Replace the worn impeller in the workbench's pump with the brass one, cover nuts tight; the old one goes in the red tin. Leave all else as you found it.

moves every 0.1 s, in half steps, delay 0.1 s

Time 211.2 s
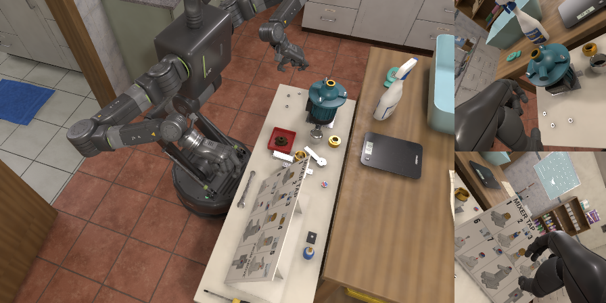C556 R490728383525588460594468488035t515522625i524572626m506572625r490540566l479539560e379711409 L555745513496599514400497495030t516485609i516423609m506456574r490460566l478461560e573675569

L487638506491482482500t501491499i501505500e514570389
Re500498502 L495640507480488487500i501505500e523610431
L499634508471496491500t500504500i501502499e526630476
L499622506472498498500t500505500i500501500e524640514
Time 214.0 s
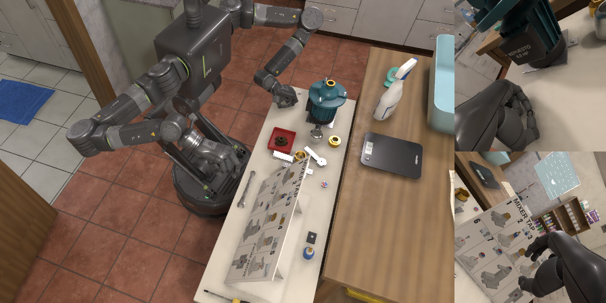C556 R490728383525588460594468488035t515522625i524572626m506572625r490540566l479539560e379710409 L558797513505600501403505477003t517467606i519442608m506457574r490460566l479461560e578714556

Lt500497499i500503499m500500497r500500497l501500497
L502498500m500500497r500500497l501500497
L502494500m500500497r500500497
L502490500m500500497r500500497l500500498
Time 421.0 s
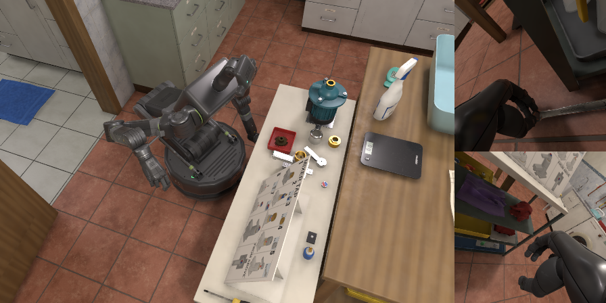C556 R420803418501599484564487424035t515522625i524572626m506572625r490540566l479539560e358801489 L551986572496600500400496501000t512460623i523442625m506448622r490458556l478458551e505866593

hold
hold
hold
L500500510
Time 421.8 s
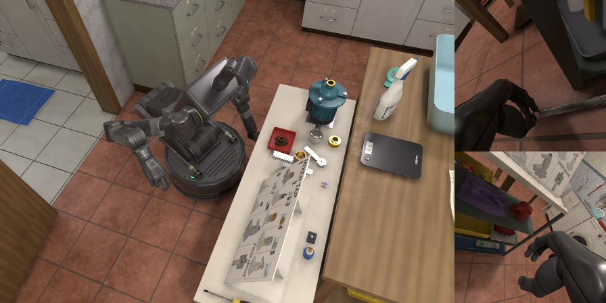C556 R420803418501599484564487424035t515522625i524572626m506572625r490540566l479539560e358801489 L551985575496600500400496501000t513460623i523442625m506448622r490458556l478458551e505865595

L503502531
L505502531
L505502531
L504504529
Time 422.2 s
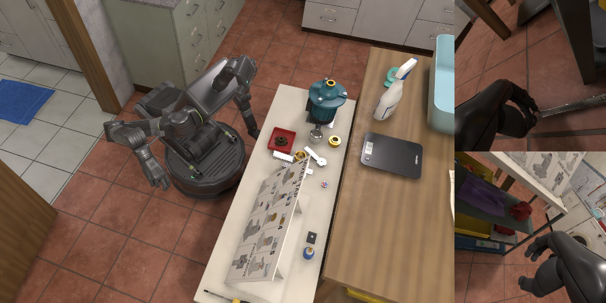C556 R420803418501599484564487424035t515522625i524572626m506572625r490540566l479539560e358801489 L552986581496600500400496501000t513460623i523442625m506448622r490457556l478458551e507864598

L504502529
L503502531
L504502529
L504504529
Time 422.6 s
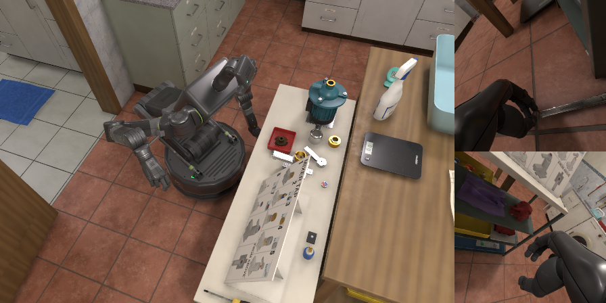C556 R420803418501599484564487424035t515522625i524572626m506572625r490540566l479539560e358801489 L553986586496600500400496501000t513460623i523442625m506448622r490457556l478458551e509864600

L505502529
L504502529
L502502529
L501502518
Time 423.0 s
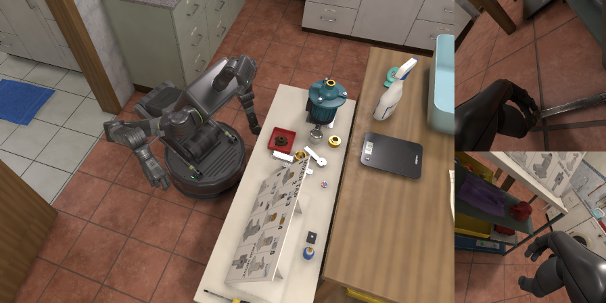C556 R420803418501599484564487424035t515522625i524572626m506572625r490540566l479539560e358801489 L553987592496600500400496501000t513460623i523442625m506448622r490457556l478458551e512863600

hold
hold
L500498500
hold
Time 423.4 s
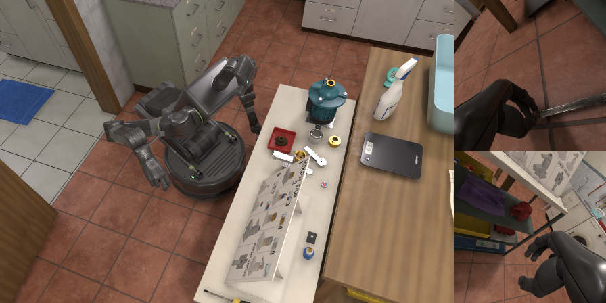C556 R420803418501599484564487424035t515522625i524572626m506572625r490540566l479539560e358801489 L553987594496600500400496501000t513460623i523442625m506448622r490457556l478458551e514863601

hold
hold
L498492498
L499484496
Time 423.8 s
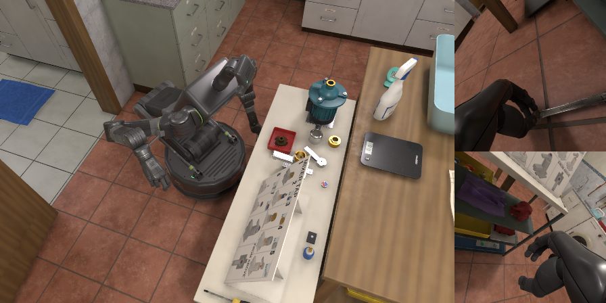C556 R420803418501599484564487424035t515522625i524572626m506572625r490540566l479539560e358801489 L553987594496600500400496501000t513460623i523442625m506448622r490457556l478458551e514863601

L497476493
L499472494e459486526
L497466491
L498462489t505478491i498515495m500505498
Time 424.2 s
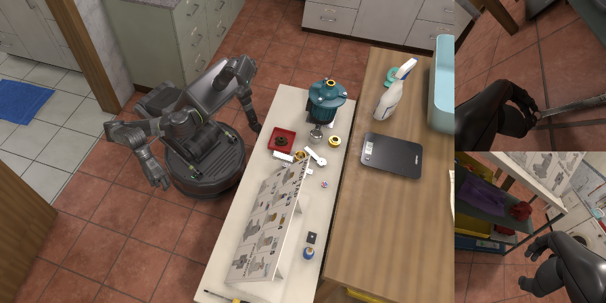C556 R420803418501599484564487424035t515522625i524572626m506572625r490540566l479539560e358801489 L553983593496600500400496501000t513460623i523442625m506449622r490457556l478458551e509861605

L498458486
L497458483
L497458481i496518493m499504498
L495458479
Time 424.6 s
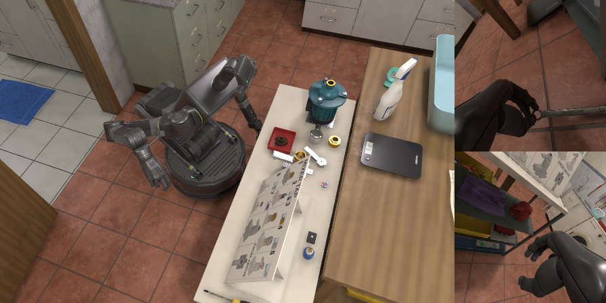C556 R420803418501599484564487424035t515522625i524572626m506572625r490540566l479539560e358801489 L552975590496600500400496501000t512458623i525441626m506451621r490457556l478458551e500858609

L494460475
L492462472t504484492i497509496m500505498
L492466472
L494470475t500504503i500500501m501498503r500502510l501503508
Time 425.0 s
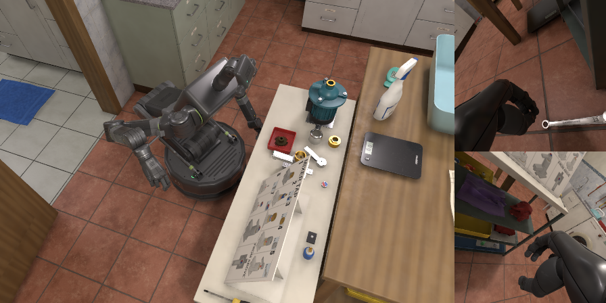C556 R420803418501599484564487424035t515522625i524572626m506572625r490540566l479539560e358801489 L551968585496600500400496501000t515453621i523449624m505450622r490457556l478458551e498854615

L496476477t500504503i501501501m501500503
L495480483t501499500i500502500m500500501r500501507
L498488489t501486494i498509497m499506497r500500499l500499499
Lt501483493i497510496m499507496r500500497l501500497
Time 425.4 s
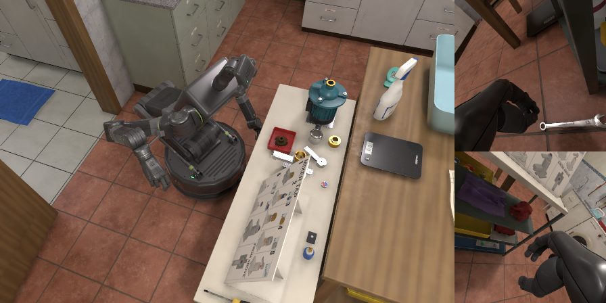C556 R420803418501599484564487424035t515522625i524572626m506572625r490540566l479539560e358801489 L550964581496600500400496501000t516455623i524448626m506450624r490459565l479461559e497852617

Lt500493498i498506498m500503499r500500497l501499497
Lt500501500i499501499m501499501r500500497l501499498
Lr500500497l500500498
Lt499502500i500499500m500499500l500500499
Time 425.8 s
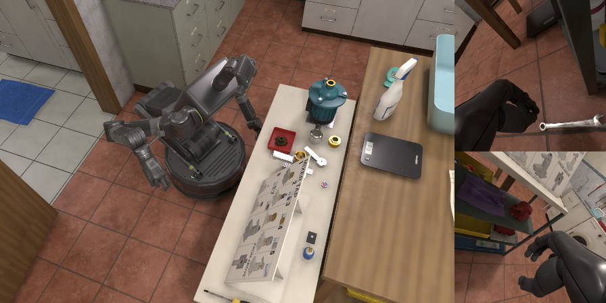C556 R420803418501599484564487424035t515522625i524572626m506572625r490540566l479539560e358801489 L550963581496600500400496501000t516455623i524448625m506450624r490459561l479460555e497852618

Lt499513503i501486504m499504494r500500499l500500499
Lt499529505i498469504m498511476r500500502l501500500
Lt498541502i496459499m499509460r500500504l500500502
Lt500541497i492464495m501501463r500500504l500501504
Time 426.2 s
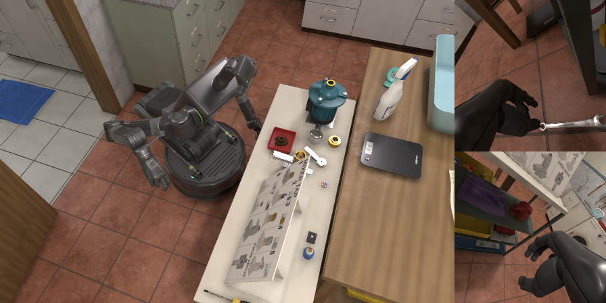C556 R420803418501599484564487424035t515522625i524572626m506572625r490540566l479539560e358801489 L550963581496600500400496501018t515475628i524424630m505460607r490460561l479460554e497852618

Lt500531495i494477495m501496479r500500504
Li495489496m501498493r500500502l501501502
Lt500506499i497497499m501499496r500500502l500500502
Lm501499497
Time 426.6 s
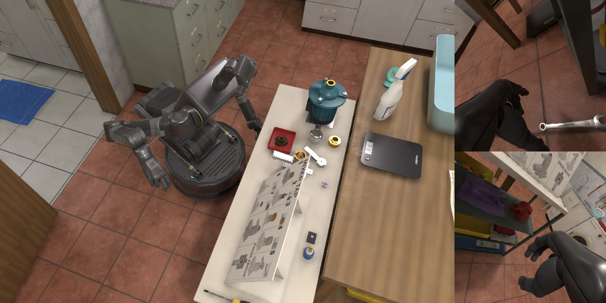C556 R420803418501599484564487424035t515522625i524572626m506572625r490540566l479539560e358801489 L550963581496600500400496501070t515512623i516396624m506458577r490460565l479461558e497852618

L493508495500502500500t500495502i499505501
L478522484500504502500t500489501i500511501
L466538474499508504500t500488501i500514500
L460544469501508504500t500489500i500512494
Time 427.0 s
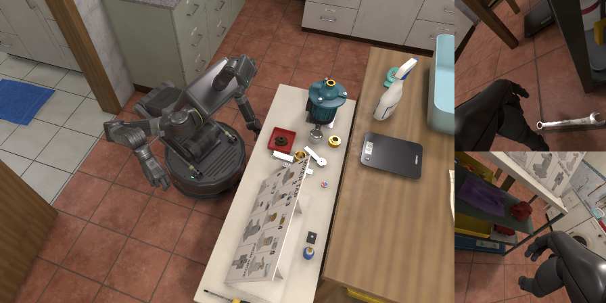C556 R420803418501599484564487424035t515522625i524572626m506572625r490540566l479539560e358801489 L548966579495600500400495503060t515506624i515405625m506457574r490460566l478461559e496853616

L460546469501508504500i500512486
L464540472500508502500i501511484
L473530479500506502500t500499497i501510489
L485516490t500495493i501510496
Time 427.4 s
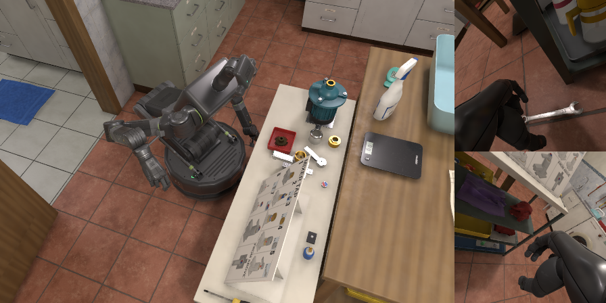C556 R419803418501599484564487424035t515522625i524572626m506572625r490540566l479539560e358801489 L541974574494600500401494509042t515496624i516422610m506457574r490460566l478461559e493857608

Lt501489485i501510499
Lt501489484i501505500
Lt501491489i501504500
Lt501491495
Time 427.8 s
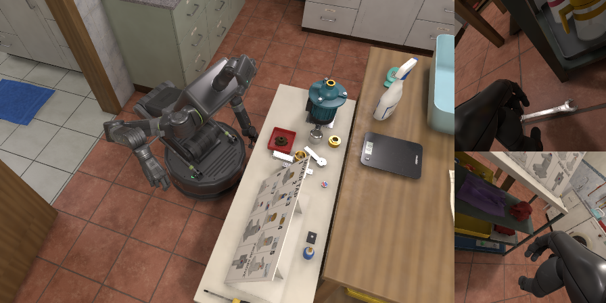C556 R419803418501599484564487424035t515522625i524572626m506572625r490540566l479539560e358801489 L540975573493600501401493509025t516484609i517432608m506457574r490460566l478461559e493859606

Lt501489499i500502500 B499501498
Lt500499499i500502499m500500499 B495506488
Lt500496498i501507497m500500497r500500498l501500498 B487514472
L500500500t500499500i499500500m499500500r499500500l501500500 B479524453
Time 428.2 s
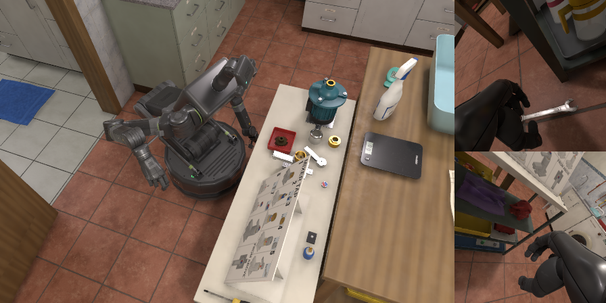C556 R417803420501599485562488423035t515522625i524572626m506572625r490540566l479539560e357801491 L541975573493600501401493511016t517476606i518435607m506457574r490460566l478461559e494859606

Lt500497501i499498501m500500501r500500501 B473531441
Lt500500501i500499501r500500501l500500501 B471534436
Lt501498500i500499500 B473532440
Li500499500 B478526449
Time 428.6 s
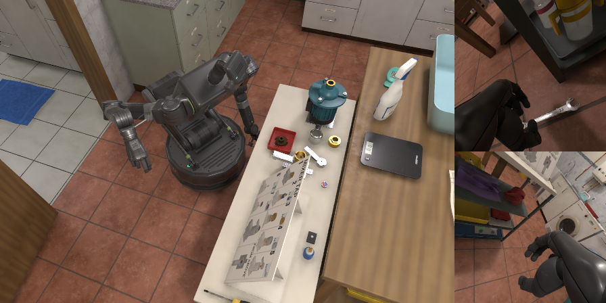C556 R396803444498599484548487413035t515522625i524572626m506572625r490540566l479539560e349801521 L543975574493600502404493527013t517473606i518435607m506457574r490460566l479461559e502859613

B485518465
B493508484
hold
hold
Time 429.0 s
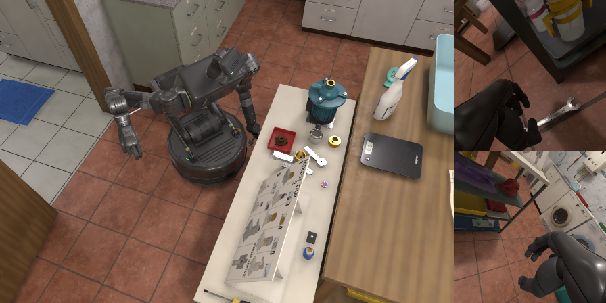C556 R387803457497599484541487410035t515522625i524572626m506572625r490540566l479539560e347801542 L545976574493600502407493536012t518472606i518434607m506457574r490460566l479461559e509859618

hold
hold
hold
hold
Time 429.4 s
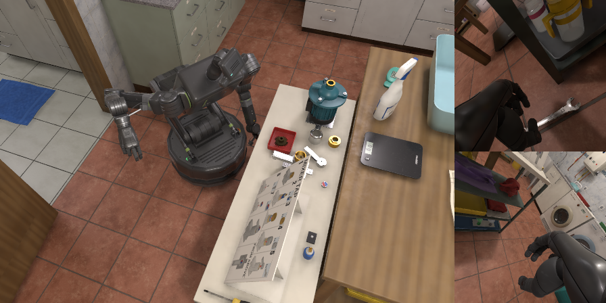C556 R387803456497599485541487410035t515522625i524572626m506572625r490540566l479539560e347801541 L545975573494600502407493535012t518472606i518434607m506457574r490460566l479461559e508859617

hold
L498522498500500502500e513510482
L497544495501500504500e526522464
L497558493e531530444
L499560496503502505500
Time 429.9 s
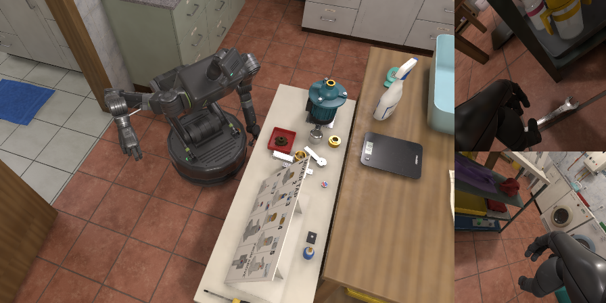C556 R387803457497599485541487410035t515522625i524572626m506572625r490540566l479539560e347801541 L545979573493600503407492535012t518472606i518434607m506457574r490460566l479461559e510860615

L497558495501502504500
L497554495501502504500
L496534497
L500514498
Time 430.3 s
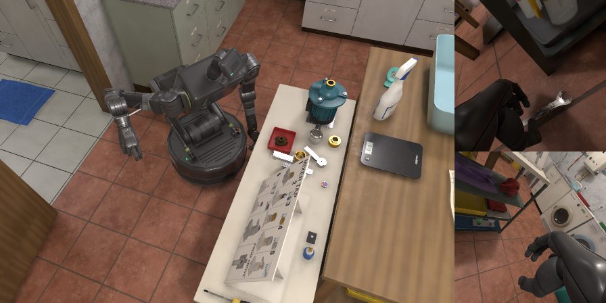C556 R387803457497599485541487410035t515522625i524572626m506572625r490540566l479539560e347801541 L544990572490599504407489536012t518472606i518434607m506457574r490460566l479461559e517866602

hold
hold
hold
L496508497
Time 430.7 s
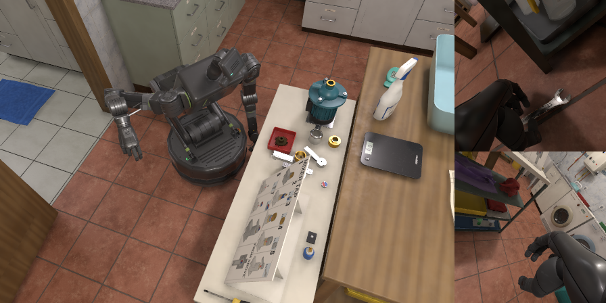C556 R387803457497599485541487410035t515522625i524572626m506572625r490540566l479539560e347801541 L544992572490599504407489536012t518472606i518434607m506457574r490460566l479461559e518867599

L495516493
L497520493
L497518495
L490516498502498502500
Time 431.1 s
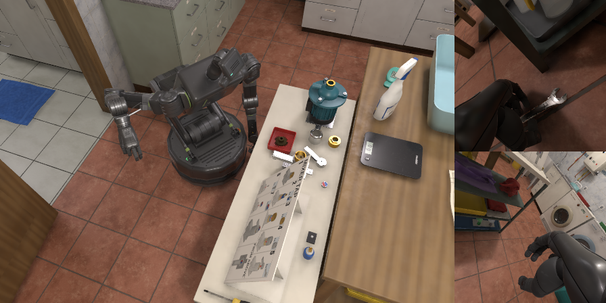C556 R387803456497599485541487410035t515522625i524572626m506572625r490540566l479539560e347801541 L543995571490599504407489536012t518472606i518434607m506457574r490460566l479461559e520868593

L498510498
L506504499500500500500
hold
L502500500
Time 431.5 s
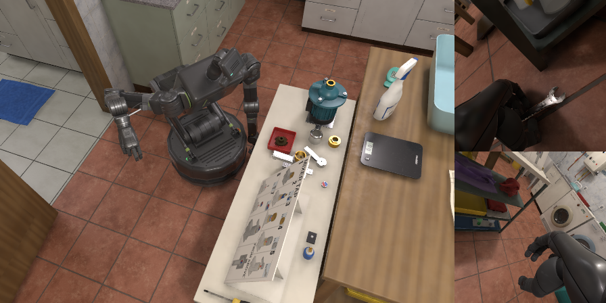C556 R387803456497599485541487410035t515522625i524572626m506572625r490540566l479539560e347801541 L543996571489599504407489536011t518472606i518434607m506457574r490460566l479461559e521869584

hold
Li500499501
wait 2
Lt500495500i500504500
hold
Li501505500
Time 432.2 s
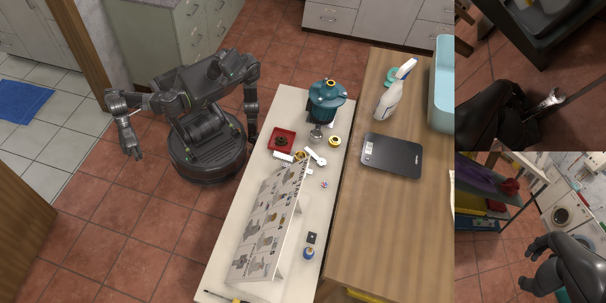C556 R387803456497599485541487410035t515522625i524572626m506572625r490540566l479539560e347801541 L544996571490599504407489536010t518471606i518435608m506457574r490460566l479461559e521870583

Li501505500
hold
Lt500499500i500505500
Lt500498500i500505500
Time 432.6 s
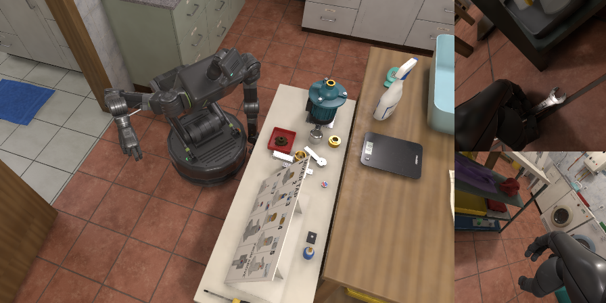C556 R387803456497599485541487410035t515522625i524572626m506572625r490540566l479539560e347801541 L544997571490599504407489536003t518467606i519441608m506457574r490460566l479461559e521870583

Lt500501500i499500500
Lt500498498i500501498m500500499r500500499l500500499
Lt501496497i501504497m500500497r500500497l501500497
Lt500494498i501506498
Lt500495498m500500497r500500497l501499497
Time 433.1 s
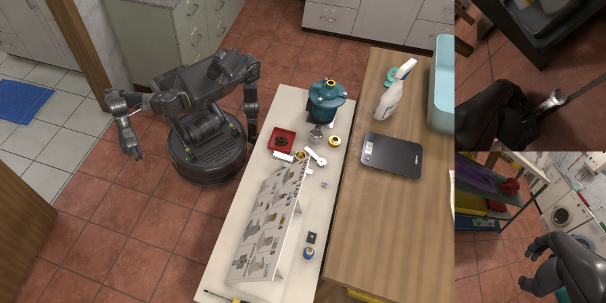C556 R387803456497599485541487410035t515522625i524572626m506572625r490540566l479539560e347801541 L543997571490599504407489536002t518466606i518442607m507456572r490460564l479461558e521870583

Lm500500497r500500497l501500497
Lm500500497r500500497l500500498
Lm500500497r500500497l500500498
hold
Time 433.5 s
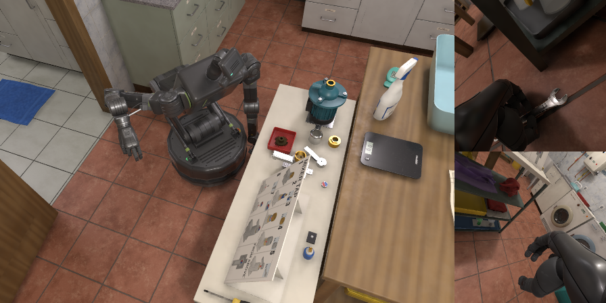C556 R387803456497599485541487410035t515522625i524572626m506572625r490540566l479539560e347801541 L544996571490599504407489536002t518467607i518442608m507456568r490460561l479461554e521870583

Lm500500497r500499497l500499498
hold
Lm500500497l500499498
Lm500499498r499499499l500499499
L500498500
